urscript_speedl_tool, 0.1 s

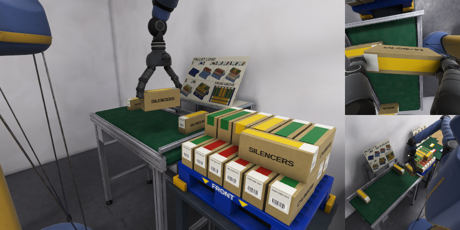R -57 148 825, 0 100 1, -88 1 -47, 152, tips 0 -96 173, 15 96 174, -15 96 174. Base. Camera 372, -1 30 96, 100 2 0

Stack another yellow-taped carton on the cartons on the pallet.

speedl(in_tool([0.251, -0.047, -0.053, -0.02, 0.01, 0.70]), a=5)
rq_move(0)
set_thumb([0.000, 0.000, 0.000])
set_index([0.000, 0.000, 0.000])
set_middle([0.000, 0.000, 0.000])
set_base([0.000, 0.000, 0.00])
